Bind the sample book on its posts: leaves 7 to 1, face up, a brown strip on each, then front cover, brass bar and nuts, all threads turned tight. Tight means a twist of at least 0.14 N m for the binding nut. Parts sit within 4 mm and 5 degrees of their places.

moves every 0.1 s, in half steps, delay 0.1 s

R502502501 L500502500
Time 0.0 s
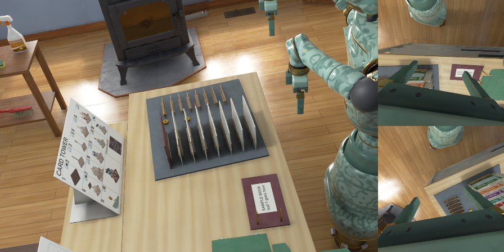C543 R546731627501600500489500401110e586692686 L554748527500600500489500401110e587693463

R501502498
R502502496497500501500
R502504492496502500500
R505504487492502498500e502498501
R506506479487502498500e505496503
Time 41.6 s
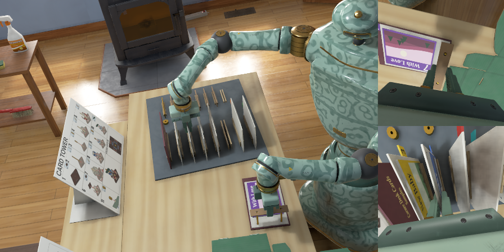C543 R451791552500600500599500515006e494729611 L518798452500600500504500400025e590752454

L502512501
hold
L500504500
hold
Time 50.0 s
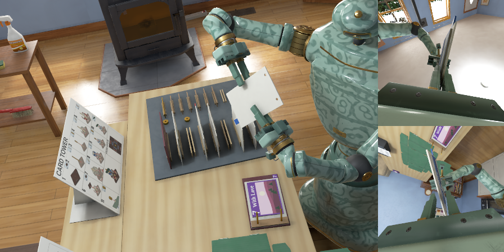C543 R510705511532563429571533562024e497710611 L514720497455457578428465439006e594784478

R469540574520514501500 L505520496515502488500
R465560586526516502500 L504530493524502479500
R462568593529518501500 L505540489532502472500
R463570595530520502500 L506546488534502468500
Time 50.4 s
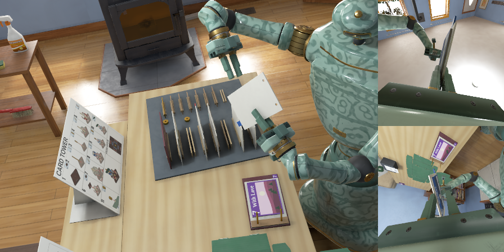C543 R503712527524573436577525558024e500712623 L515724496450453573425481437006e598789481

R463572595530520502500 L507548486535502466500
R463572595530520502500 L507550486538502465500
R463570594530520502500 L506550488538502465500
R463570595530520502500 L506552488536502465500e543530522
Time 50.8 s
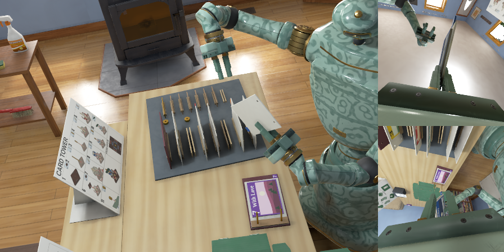C543 R494727548514585450585515550024e504718636 L516735493438449560424519437006e608798485

R462572597530520502500 L506552488537502463500
R462570597530520502500 L506552488536502465500
R462572597530520502500 L506554488536502465500
R463572595530520502500 L505554489537500463500
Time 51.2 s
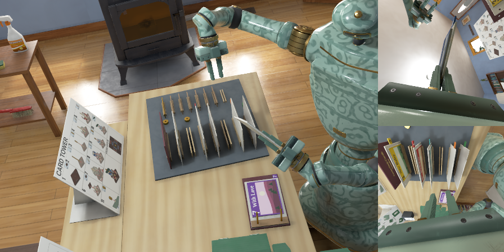C543 R486742569507595468592506538024e509724646 L517746490425454546434556449006e618804489

R462574597529520504500 L507554490537500463500
R461574599528518503500 L507554490537498463500e544510498
R465574599526518502497 L506554492537498463500e540508500
R473574596521516502500 L508554493536498465500e532508503
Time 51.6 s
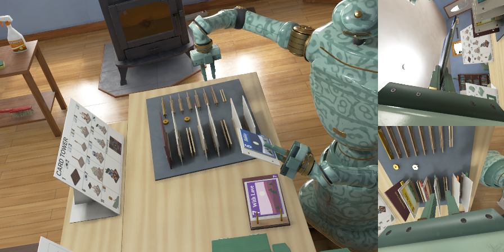C543 R477758591502599488597501525024e515729653 L519758487412466534456584469006e629807488

R484574593517510502500 L509558491535498462500e528508512
R494574587510506503500e544530536 L509558491537498463500e519508521
R503568578505504503500e547534535 L508558493536498465500e514506525
R509564570502502501500 L507564495535498466500
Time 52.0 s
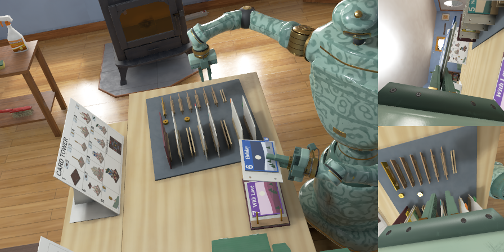C543 R473774611501600499599500516021e524735660 L520770485404485525483598494006e636809491

R511562566 L507562495528498472500
R514560565 L506556496519498480500
R511550557 L504544497513500488500
R509538543 L503530499
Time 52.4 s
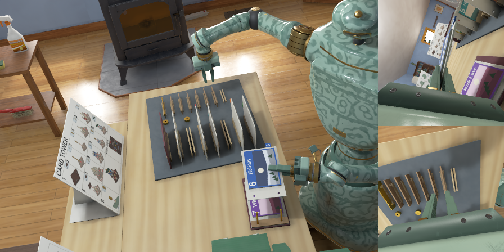C543 R475787626500600500599500516021e535741667 L522783484402500522504599515006e639810495

R505524525 L501518498501500498500
R503512513 L500510500
hold
R500502500
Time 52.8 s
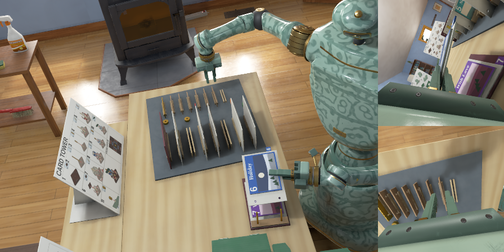C543 R476793633500600500599500515021e539744669 L522788484402502522506598517006e640810495

hold
hold
R501512498e499512497
R501528498e501512498
R501546498e501510498
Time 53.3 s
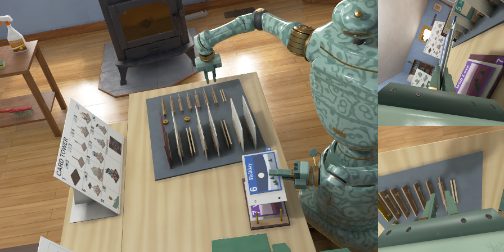C543 R476794632500600500599500515021e539745668 L522788484402502522506598517006e640810495

R503558499
R502552501500498500500
R502542501
R500526500
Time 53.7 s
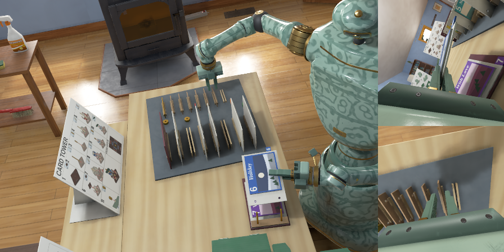C543 R476805632500600500599500516021e539746668 L522788484402502522506598517006e640810495

R500512500
hold
hold
R501502498500500500479
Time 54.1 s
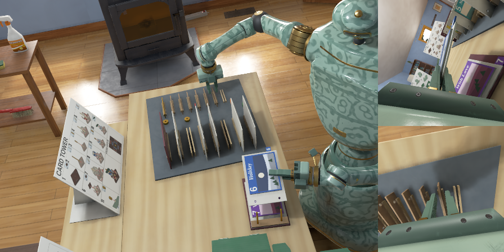C543 R476808632500600500599500516021e539747668 L522788484402502522506598517006e640810495

hold
hold
R502500501
hold
hold
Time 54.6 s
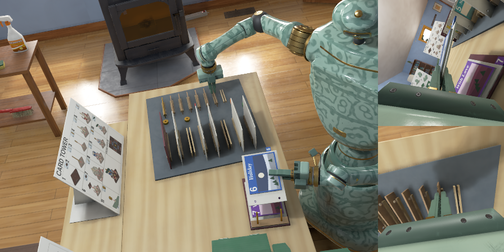C543 R476808632500600500599500516003e539747668 L522788484402502522506598517006e640810495

R500488500
R500470500e504502502
R500444500
R500422496
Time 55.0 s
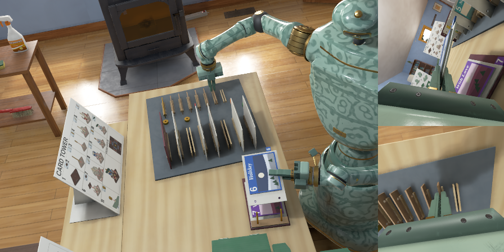C543 R476803632500600500599500516003e539747668 L522788484402502522506598517006e640810495

R497404480500502500500
R491398460e463470485
R485402432
R482408408
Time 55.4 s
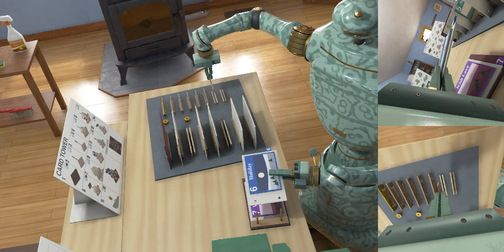C543 R474782626499600500599501515003e535742667 L522788484402502522506598517006e640810495

R493434391
R508458383498500499500
R527480381
R541496380
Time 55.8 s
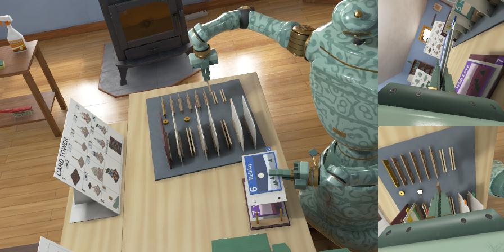C543 R474769602500600500599500516003e520733658 L522788484402502522506598517006e640810495

R548502379497498501500
R550504380
R551504382496500498500e450472432
R551504382e451466424
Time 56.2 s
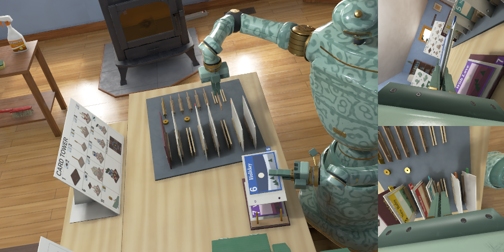C543 R485769576500600500599500516003e509728646 L522788484402502522506598517006e640810495

R551502382
R551502382
R551502382
R551502382
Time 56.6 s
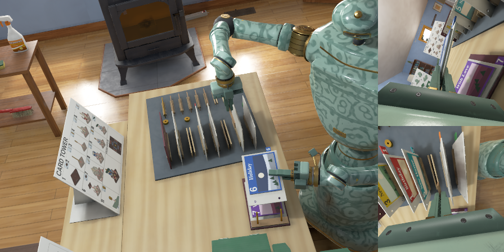C543 R497769547501600500599499516003e497720619 L522788484402502522506598517006e640810495

R551502382
R552504381497498501500
R551504382
R550502384
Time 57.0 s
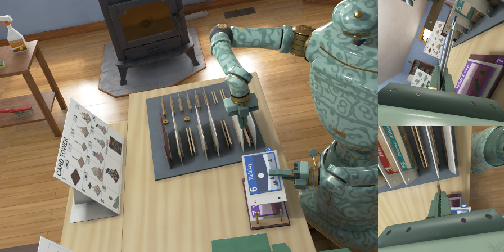C543 R507769524501600500599499517003e494717599 L522788484402502522506598517006e640810495

R547504382496502500500
R542506382
R529512382493504501500
R516516380488506501500
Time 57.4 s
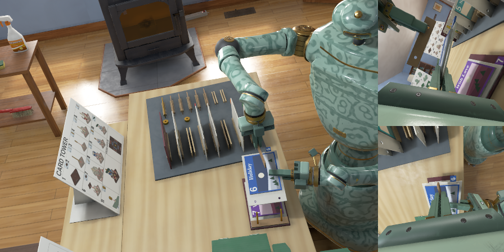C543 R518770495501600498599499515003e501716567 L522788484402502522506598517006e640810495

R506522382484508501500
R502524382484510501500
R499524383484510501500
R499524387483508503500
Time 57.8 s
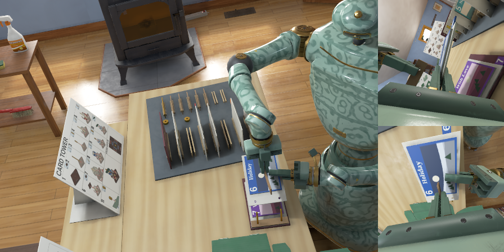C543 R519774473502599490600499509003e508721553 L522788484402502522506598517006e640810495

R498520402485506503500
R496516419487506503500
R496510446490504502500
R497506471493502501500
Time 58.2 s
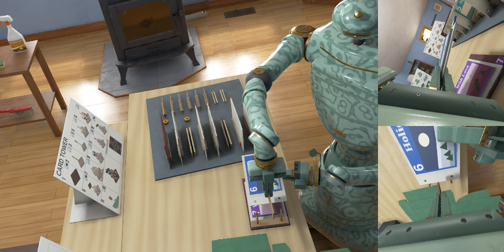C543 R520778453501598481600500504003e522727537 L522788484402502522506598517006e640810495

R495502488
hold
hold
hold
L500502491
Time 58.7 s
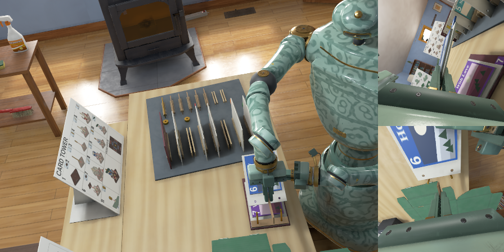C543 R519779450501598479600500504003e526728534 L522788484402502522506598517006e640810495

L500504482500498500500
R500502500 L501506471500496500500
L500508464
L499506470500498500500
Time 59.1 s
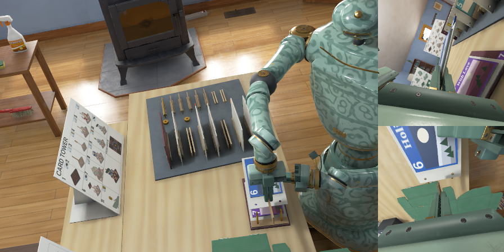C543 R519779450501598479600500504003e526728534 L522789480402502521506598517006e640810493

L499506484500498500500
L500508496e498500508
L501514498
L500520500
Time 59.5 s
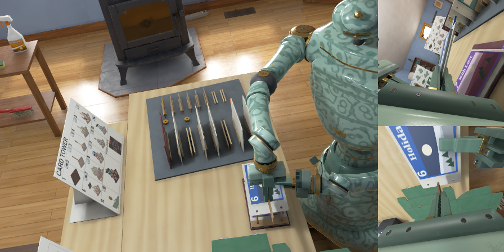C543 R519779450501598479600500504003e526728534 L522790476402502519506598517006e640810491

L500524500
L500526500
L503526499
L503522499
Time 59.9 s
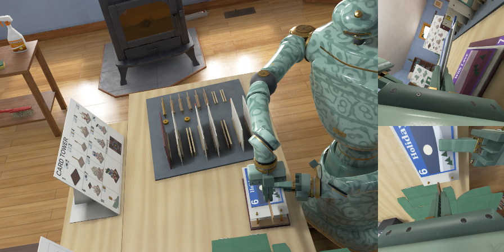C543 R519779450501598479600500504003e526728534 L521795476402502519506598517006e640810491

L500518500
L500510500
hold
hold
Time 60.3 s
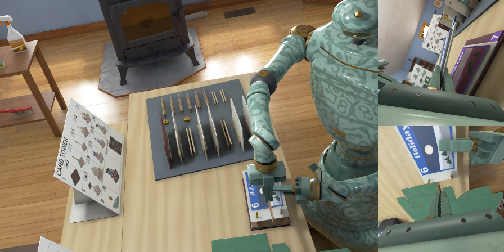C543 R519779450501598479600500504003e526728534 L522798476402502519506598517006e641810492

L500502500500500500540
L500502500500500500540
L502500501500500500540
L502500501499500502531
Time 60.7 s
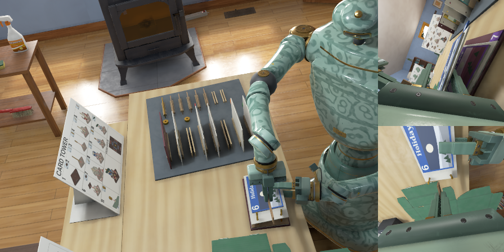C543 R519779450501598479600500504003e526728534 L522798476402503519506598517046e641810492

hold
hold
L504502500
L513502500
